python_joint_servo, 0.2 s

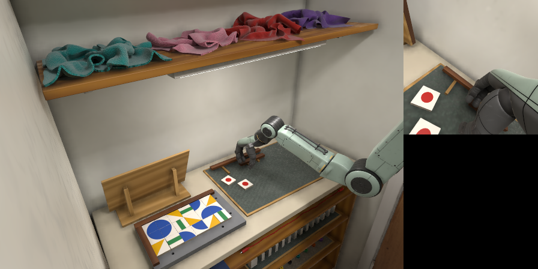R joints -20 14 96 -11 -74 18, 644 191 76, 2 1 -100, 100 4 2, 42, tips 19 26 149, 30 86 150, 8 88 150, -14 49 79. Torso joints 712. Camera -152 783 769, 79 -38 -48, -46 -89 -6
arm.servo_j([-0.357, 0.243, 1.682, -0.190, -1.289, 0.308])
arm.gripper.move(0.042)
arm.move_thumb(0.019, 0.026, 0.149)
arm.move_index(0.030, 0.086, 0.150)
arm.move_middle(0.008, 0.088, 0.150)
arm.move_ring(-0.014, 0.049, 0.079)
torso.move(0.712)

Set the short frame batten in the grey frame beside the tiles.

arm.servo_j([-0.238, 0.299, 1.598, -0.127, -1.252, 0.202])
arm.gripper.move(0.033)
arm.move_thumb(0.019, 0.031, 0.149)
arm.move_index(0.030, 0.081, 0.150)
arm.move_middle(0.008, 0.084, 0.150)
